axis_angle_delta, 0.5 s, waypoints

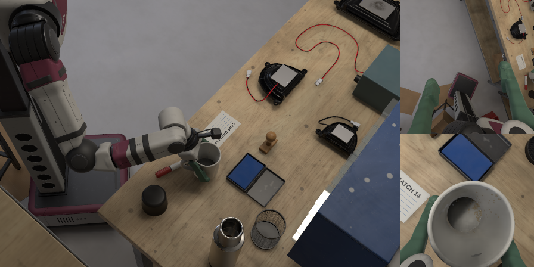R 498 -359 60, 47 -14 -87, -29 -96 0, 87. L 260 284 512, 43 3 -90, 61 -74 27, 100. Camera 360 -981 1301, 9 50 -86, 99 -10 5

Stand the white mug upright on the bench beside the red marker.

right position: 0.0 0.0 -1.5; rotation: 0.84 -0.54 -0.04 0.1; gripper: 7.8
left position: -0.1 0.0 0.0
